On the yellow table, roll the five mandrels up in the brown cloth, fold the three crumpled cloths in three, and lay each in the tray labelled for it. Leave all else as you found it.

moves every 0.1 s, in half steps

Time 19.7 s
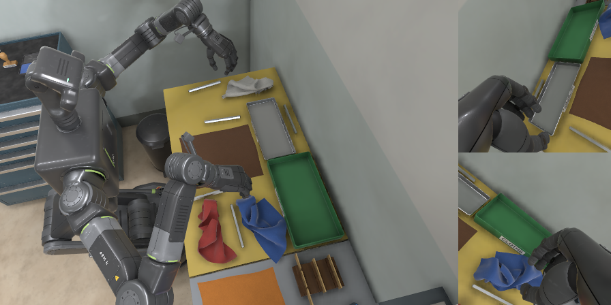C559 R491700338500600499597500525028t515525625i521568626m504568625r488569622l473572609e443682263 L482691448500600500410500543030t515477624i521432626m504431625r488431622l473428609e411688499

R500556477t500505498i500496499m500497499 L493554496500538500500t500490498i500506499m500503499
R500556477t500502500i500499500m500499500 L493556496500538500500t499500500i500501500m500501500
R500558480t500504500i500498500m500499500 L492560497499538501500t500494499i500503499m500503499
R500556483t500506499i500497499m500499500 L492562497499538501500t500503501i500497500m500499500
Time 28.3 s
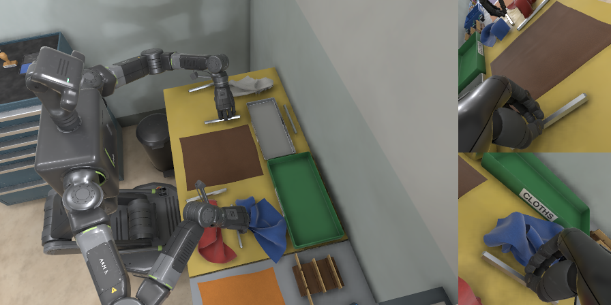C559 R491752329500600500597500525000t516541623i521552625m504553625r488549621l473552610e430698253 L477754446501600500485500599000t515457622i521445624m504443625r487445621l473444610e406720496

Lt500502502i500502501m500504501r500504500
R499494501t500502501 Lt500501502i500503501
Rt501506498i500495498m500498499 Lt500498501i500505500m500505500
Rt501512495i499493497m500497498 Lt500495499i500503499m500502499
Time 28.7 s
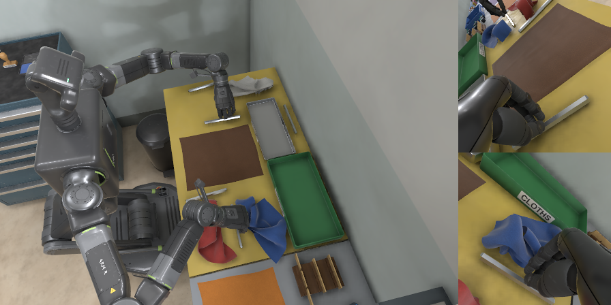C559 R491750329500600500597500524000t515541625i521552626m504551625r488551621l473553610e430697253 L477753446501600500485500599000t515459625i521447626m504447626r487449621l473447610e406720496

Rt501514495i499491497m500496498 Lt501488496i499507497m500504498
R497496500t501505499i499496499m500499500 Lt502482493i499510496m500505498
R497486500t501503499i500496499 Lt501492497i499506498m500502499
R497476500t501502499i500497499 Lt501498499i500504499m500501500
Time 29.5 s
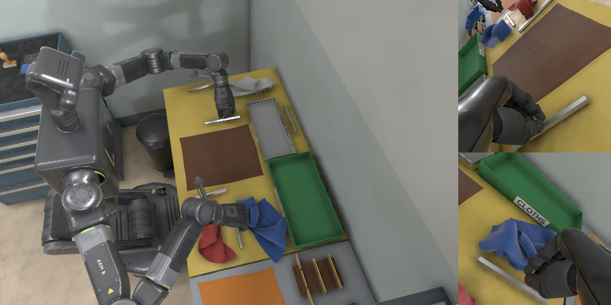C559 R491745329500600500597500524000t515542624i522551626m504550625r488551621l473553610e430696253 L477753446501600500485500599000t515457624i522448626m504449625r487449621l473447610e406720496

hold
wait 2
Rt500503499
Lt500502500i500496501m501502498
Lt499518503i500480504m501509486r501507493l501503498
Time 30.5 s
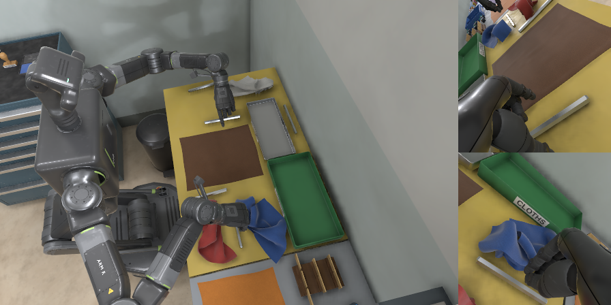C559 R491745329500600500597500524000t515542624i521551626m504550625r488551621l473553610e430696253 L477753446501600500485500599052t514499626i519404627m506460582r491465577l481465579e406720496

Lt501514497r499495490l498496483
Lt500506498m500499498r500499497l500499496
Rt500503499i500497499 Ll500500498
Rt500502499i500499499
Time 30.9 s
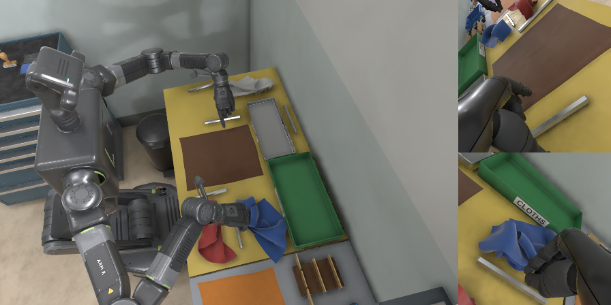C559 R491745329500600500597500524000t515542624i521551626m504550625r488551621l473553610e430696253 L477753446501600500485500599071t515512623i516394624m506457574r490460566l479462561e406720496

Rt500493501i500511502m500498498r500497499
Rt500479503i500529503m502488479r502488487l504493495 Ll500499499
Rt498460502i497540502m502489460r503483466l509483479
Rt501459500i496541497m502497457r503489455l508484461
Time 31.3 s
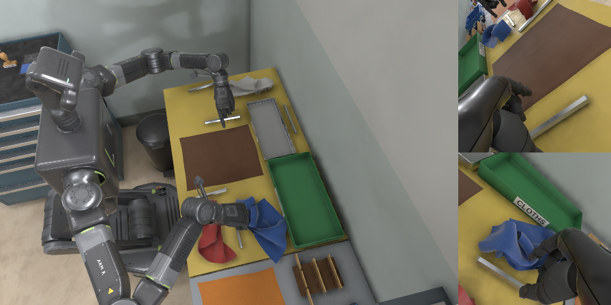C559 R491745329500600500597500524020t514522627i521577629m506538604r490538607l477545603e430696253 L477753446501600500485500599071t515512623i516394624m506457574r490460566l478461559e406720496

Rt501466496i495527495r501503461l502494458
Rt502481496i496515496m500504490r499505481l499502474
Rm500502497r499502494
Rt500496499m500502497r499501497l500501497
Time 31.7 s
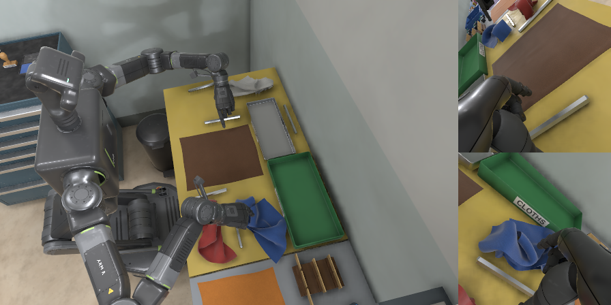C559 R491745329500600500597500524070t515489623i515605624m506543576r490539569l479538563e430696253 L477753446501600500485500599072t515512623i516394624m506457574r490460566l478461559e406720496

Rt500501500i500497501l500501497 Lt500498501i500501500
Rt500507501i500489502 Lt500488502i499506502
Rt500513501i500484500 Lt500484501i499511502
Rt500514501i500486497 Lt500486499i499515499
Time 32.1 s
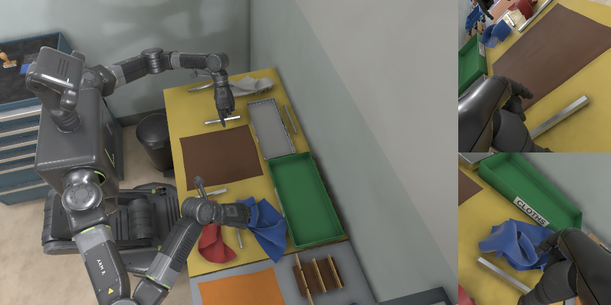C559 R491745329500600500597500524057t515496624i515591625m506544574r490540566l479539560e430696253 L477753446501600500485500599054t515499625i515403626m506457574r490460566l478461559e406720496

Ri500489490 Lt500491494i500512497
Ri501489483 Lt500491488i500509491
Rt500500497i501490486 Lt501489484i501510484
Rt500504494i501490492 Lt500490488i501511486
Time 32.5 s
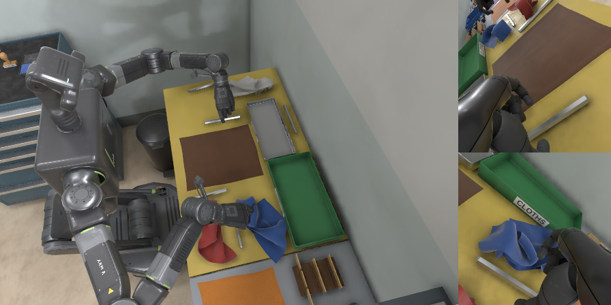C559 R491745329500600500597500524041t515504624i516577608m506544574r490540566l479539560e430696253 L477753446501600500485500599033t516486611i515420613m506457574r490460566l478461559e406720496

Rt501510486i501490498 Lt501488493i502510491
Rt500511484i500495500 Lt501490497i502510497
Rt500510487i500495500 Lt501495499i501506500
Rt500509494i500497500 Li500505500
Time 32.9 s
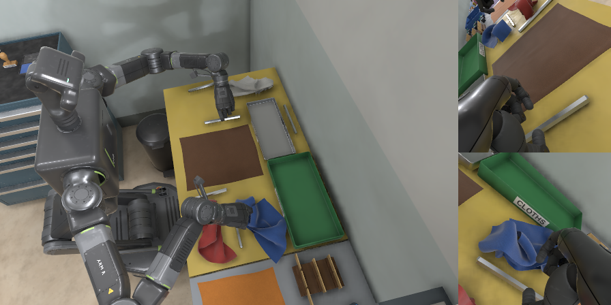C559 R491745329500600500597500524026t516516609i517570608m506544574r490540566l479539560e430696253 L477753446501600500485500599018t517476606i517430608m506457574r490460566l478461559e406720496

Rt501509498 Li500503500
Rt501504499
Lt500497500
Rt500502500 Lt500499499i500502499
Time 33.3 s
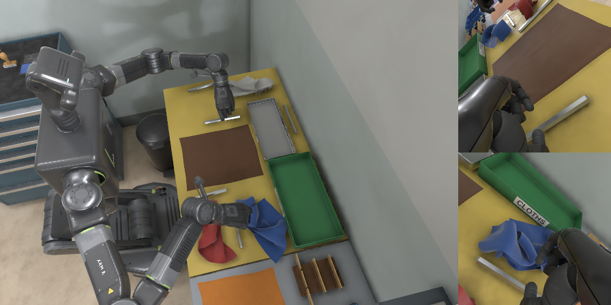C559 R491745329500600500597500524017t517523606i517567608m506544574r490540566l479539560e430696253 L477753446501600500485500599016t517476607i517432608m506457574r490460566l478461559e406720496

Rt500503500 Lt500496498i501505498m500500498r500499498l500500499
Rt500501499i500497499r500500499l500500499 Lt500500499i500501500m500499500r500499500l501500500
Rt500502500i500499500r500500499 Lt500497499i500503499m500500499r500500499l501500499
Rt500502499i500498499 Lt500500501i499498501m500500501r500500501l500500501
Rt501501501i500501501r500500501
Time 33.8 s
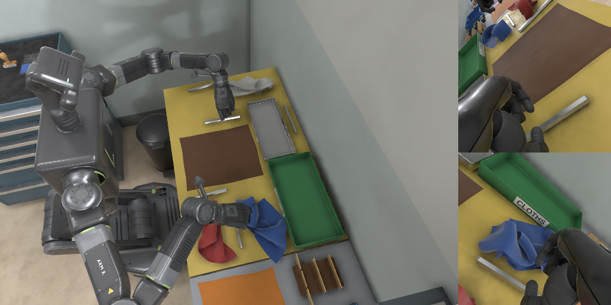C559 R491745329500600500597500524013t517526606i517566607m506544574r490540565l479539559e430696253 L477753446501600500485500599012t517473605i518435607m506457573r490460565l479461559e406720496

Ri500501500r500500501l500500501
hold
hold
R497504500 L499500501500498500500
R499512499501502499500 L499504501
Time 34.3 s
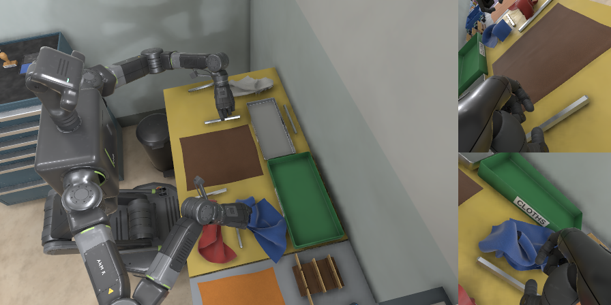C559 R491746329500600500597500524014t518527607i517567607m506544574r490540566l479539560e430696253 L477753446501600500484500599013t517473606i517433608m506457574r490459566l478461560e406720496

R497524497 L500512503500496500500
R499530496501504499500 L500516503500496500500
R499534496 L500518503500496500500
R499534499 L499516501
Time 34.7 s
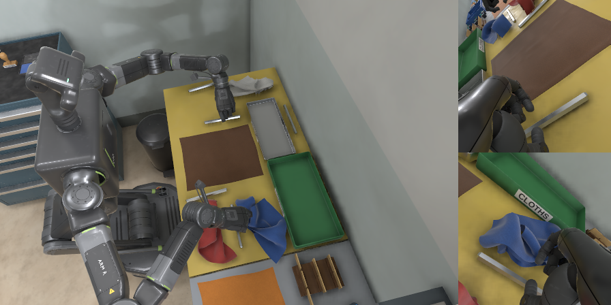C559 R492752328500600500597499522014t518527607i517567607m506544574r490540566l479539560e429697253 L478756446500600500482500598013t517473606i517433608m506457574r490459566l478461560e405721496

R499534501500502500500 L499516501500498500500
R499532501 L500518500
R499532501 L500518500
R499532499 L497516500
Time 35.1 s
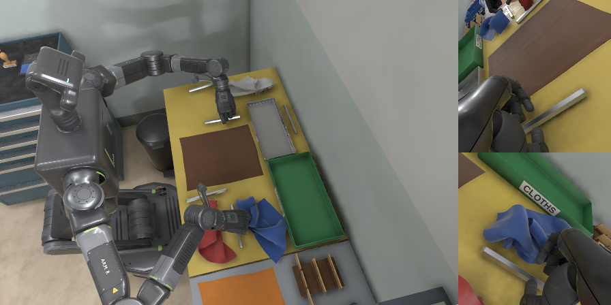C559 R492758328500600500598500522014t518527607i517567607m506544574r490540566l479539560e430699253 L478760446500600500481500598013t517473606i517433608m506457574r490459566l478461560e405722495

R497528500 L497512500
R497520500 L497510500
hold
hold
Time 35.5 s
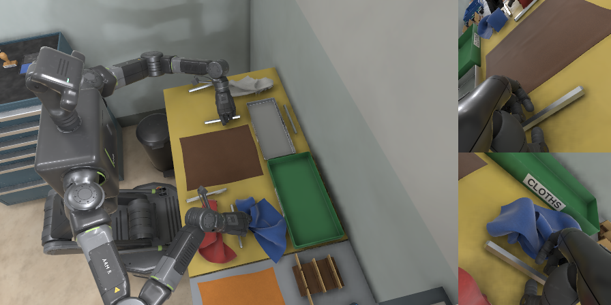C559 R491762328500600500598500522014t518527607i517567607m506544574r490540566l479539560e430701253 L478762446500600500481500598013t517473606i517433608m506457574r490459566l478461560e404723495

R499498501
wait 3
L499500501
R499500501
L499502501
R500502500
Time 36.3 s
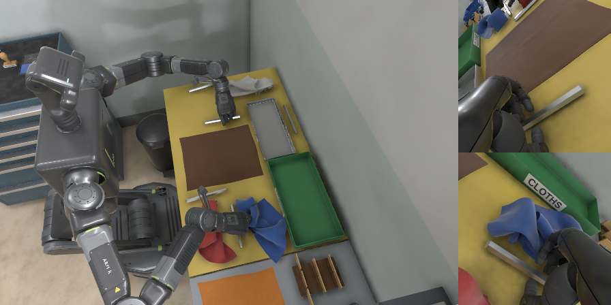C559 R492763328500600500598500522014t518527607i517567607m506544574r490540566l479539560e430701254 L478763446500600500481500598013t517473606i517433608m506457574r490459566l478461560e404723495

R499500499 L497502500
R497500500
R497500500 L497502500
hold
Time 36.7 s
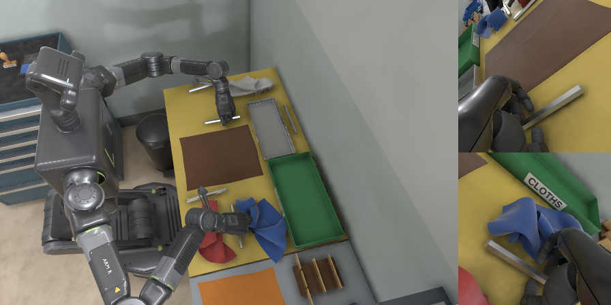C559 R492763328500600500598500522014t518527607i517567607m506544574r490540566l479539560e430701254 L478763446500600500481500598013t517473606i517433608m506457574r490459566l478461560e404724495

R499500501
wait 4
R497500500 L499500501
hold
R499502499 L499502501
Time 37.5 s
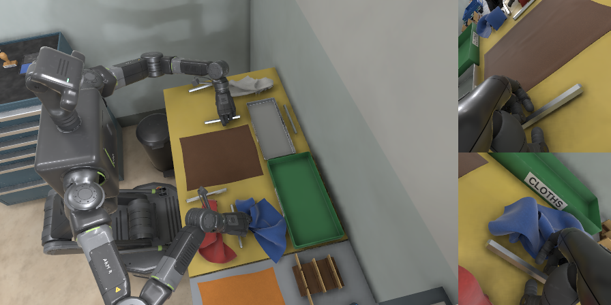C559 R492763328500600500598499522014t518527607i517567607m506544574r490540566l479539560e430701254 L478764446500600500481500598013t517473606i517433608m506457574r490459566l478461560e404724495

hold
R497502500 L499502499
hold
Rt499500500i499501501
Li500499501
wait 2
Lt500499500i499498501
Lt500499501
Li499498502
hold
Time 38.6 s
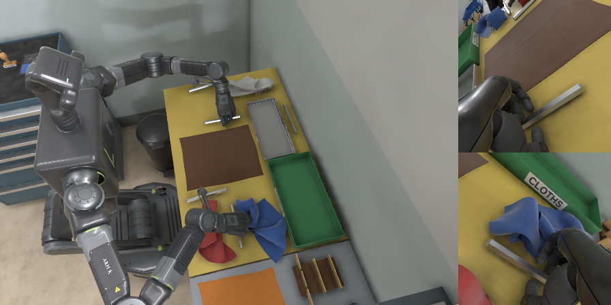C559 R491764328501600501598499522014t517527607i517567608m506544574r490540566l479539560e430701254 L478764446500600500481500598012t517473607i517433607m506457574r490459566l478461560e404724495

R500502500t500503500i500498501 Lt501497500i500501501
Rt501505500i501495501 Lt501495500i501505501
L499500501
R497500500i500495500 Li501505500
